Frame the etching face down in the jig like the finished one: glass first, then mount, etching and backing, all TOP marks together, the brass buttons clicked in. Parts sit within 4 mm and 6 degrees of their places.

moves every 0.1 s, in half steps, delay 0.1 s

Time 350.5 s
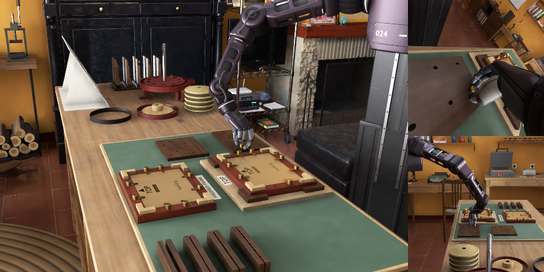C521 R534634586500600500577500436017t513524604i520555605m505554606r492534555l482533550e545537623

Rt500505500i500495500m500494500
Rt500504500i500495500m500494500
Rt500504500i500495500m500494500
R503500499t500505500i500495500m500494500
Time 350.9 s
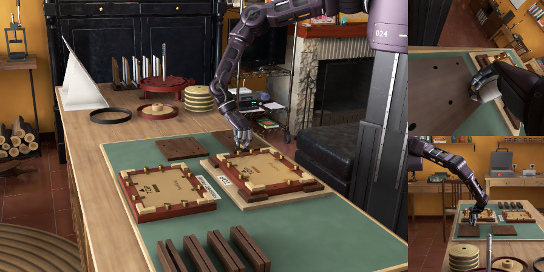C521 R534634586500600500577500436009t513527605i520549606m505548606r492534555l482533550e545537623

Rt500502499i500499500m500499499
Rt500506498i499498499m500497498r500500499
Rt500509497r500500497l500500498
Ri499497499m500496499
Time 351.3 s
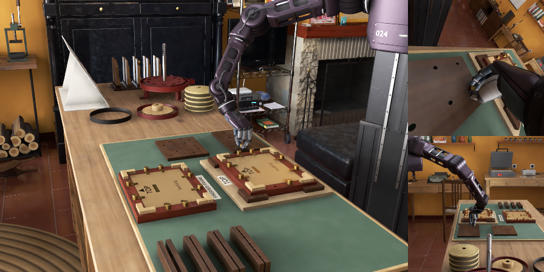C521 R534634586500600500577500436008t513528605i520549605m505547605r492534554l482533549e545537623

Rl501500498
Ri499496499m500496498r500500498l501501498
Rr500500498
Rt501505499i500497499m500498499l500500498
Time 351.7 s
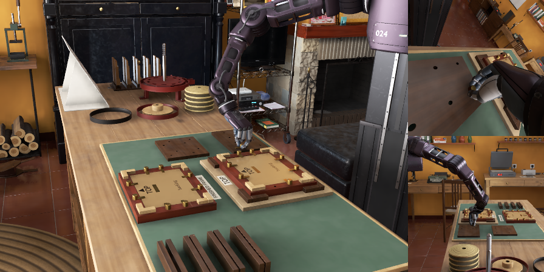C521 R534634586500600500577500436007t513528604i520549606m505547605r492534551l482534546e545537623

Rr500501499l500500499
hold
R502498501
R502494501
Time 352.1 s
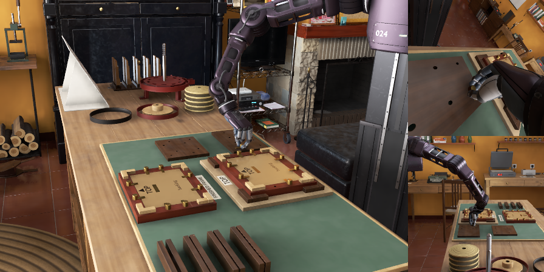C521 R534634586500600500577500436007t513528605i520549605m505547606r492535550l482534545e545537623

R503486499
R503478499
R504468495t500507498
R504454489500504500500
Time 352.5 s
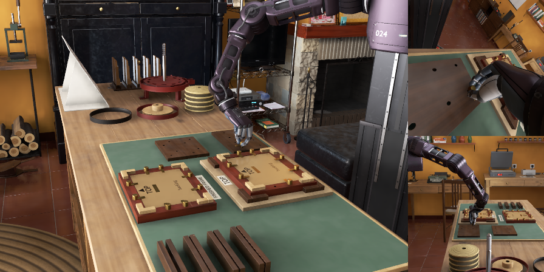C521 R534631585500600500577500436007t513528605i520549605m505547606r492535550l482534545e544534625

R508450465500514500500m500497499e499472521
R514460431502532501500e496480505
R520474397502550501500t501507498e493488485
R526486375500564500500m500496498
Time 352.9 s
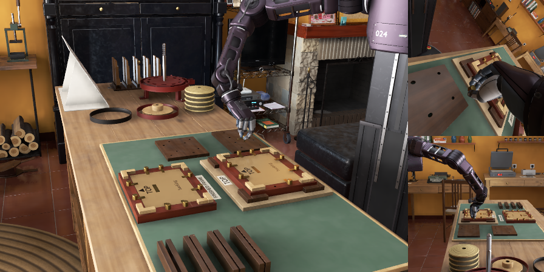C521 R537622570499600501558501419007t513529605i520549605m505547606r492535550l482534545e543529626

R526496373500570500500r500500499
R525500377500574500500i499496499l500500499
R526498382498576499500
R525498384497576501500r500501499
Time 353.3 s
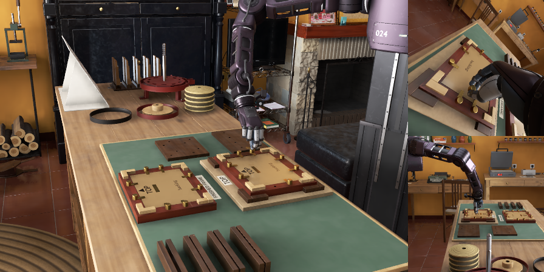C521 R541622549500600501518501402007t513529605i520549606m506547606r492535549l482534545e540526611

R522498385499576502500t501508498e500476370
R520498384501576503500e512496377
R522500387501572503500e521518393
R522502391501564503500e527536412
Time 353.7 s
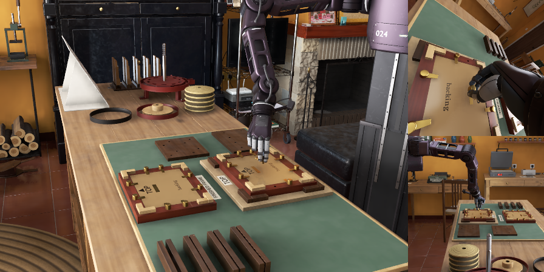C521 R545622526500600501467501406007t513529605i520549606m506547606r492536549l482534544e542524586

R523502402499554502500e529546430
R520504416500542500500e528548444
R515508435500530500500e526542458
R511512457500520500500e521536471
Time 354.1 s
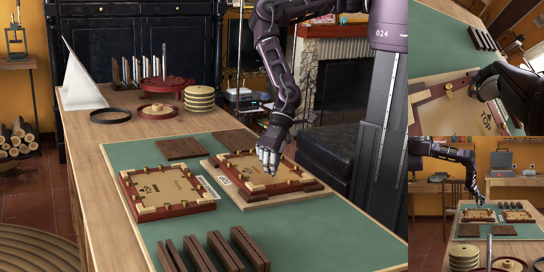C521 R548623509500600501440501420007t513529605i520549606m506547606r492536549l482534544e547533574

R506510477499512502500e514532490
R504506489e507522498
R503502497e502516507
R503500499e499512508
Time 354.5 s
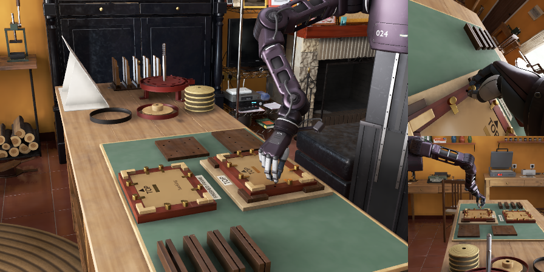C521 R549625505500600501435501424007t513529605i520549606m506547606r492536549l482534544e549537573

Re499510508
hold
hold
hold
R503502499497504501500
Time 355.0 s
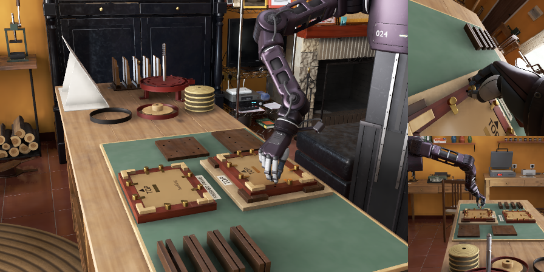C521 R549625505500600501435501424007t513529605i520549606m506547606r492536549l482534544e549538574

R502506501497508501500
R504508501497510501500
R502508501
R503510499
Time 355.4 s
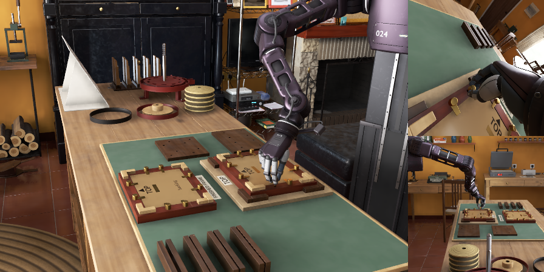C521 R549627505499600500432499427007t513529605i520549606m506547606r492536549l482534544e550541574

R503510499
R502498501
R502498501
hold
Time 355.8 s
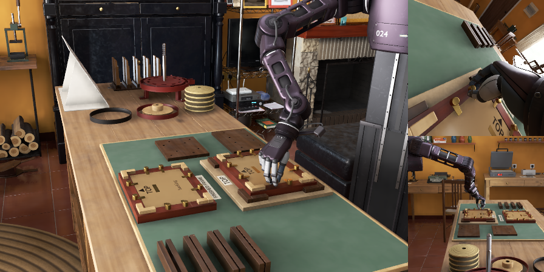C521 R549627505499600500432499427007t513529605i520549606m506547605r492536549l482534544e550541574

hold
hold
hold
hold
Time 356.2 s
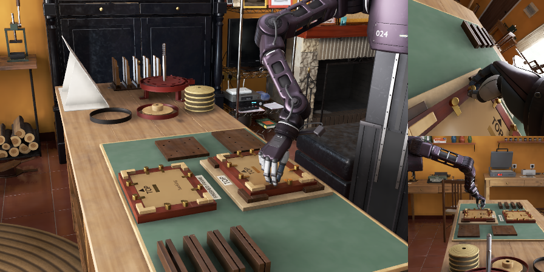C521 R549627505499600500432499427007t513529605i520549606m506547606r492536549l482534544e550541574

R502500501
R502504501
R502506501
R503506499
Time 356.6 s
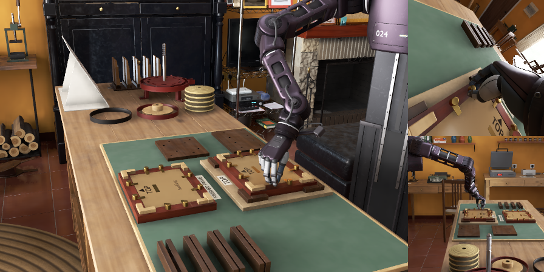C521 R549628505499600500432499427007t513529605i520549606m506547606r492536549l482534544e550542574

hold
R503502499
R503502499
hold
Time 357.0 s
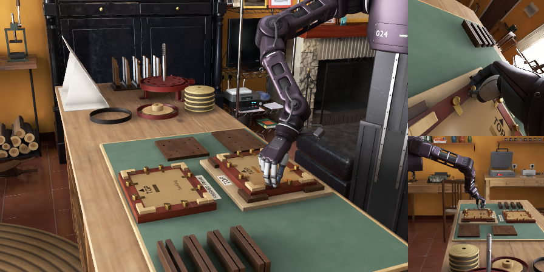C521 R549629505499600500432499427007t513528605i520549606m506547605r492536549l482534544e551542574

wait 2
R502502501t501506498i499497499m500498499
Rt500502500i500499500m500499500
Rt500499500i500501500m500501500
Rt500497500i500503500m500503500
Rt500495500i500505500m500505500
